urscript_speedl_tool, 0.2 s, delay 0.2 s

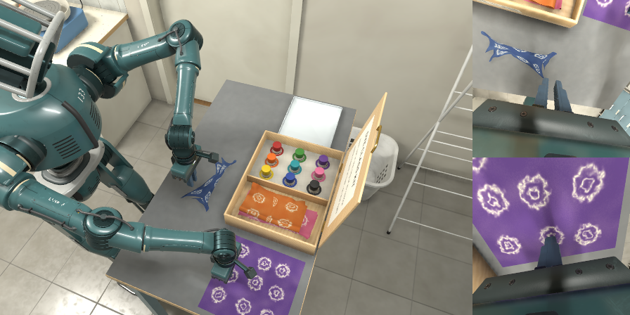R -74 1078 386, 0 100 0, -40 0 -92, 0. L -185 933 630, -1 100 0, -39 0 -92, 13. Base. Camera 1091, -4 79 61, 100 5 0

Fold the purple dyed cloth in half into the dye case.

speedl(in_tool([-0.075, 0.003, 0.001, 0.00, 0.00, 0.00]), a=5) # right
rq_move(255) # right
speedl(in_tool([0.000, 0.000, 0.000, 0.00, 0.00, 0.00]), a=5) # left
rq_move(226) # left
set_base([0.000, 0.000, 0.00])
